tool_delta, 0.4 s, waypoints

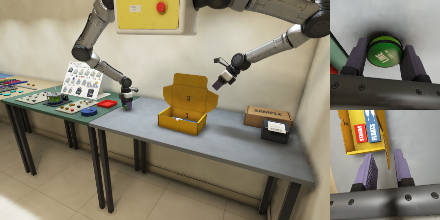R 289 254 1014, -54 79 29, 47 -1 88, 30. L -267 475 1275, 0 100 0, 66 0 -75, 55. Base. Camera 503, 1 37 93, 100 -2 0

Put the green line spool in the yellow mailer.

R500500500 L508550456500500495499 B500500500
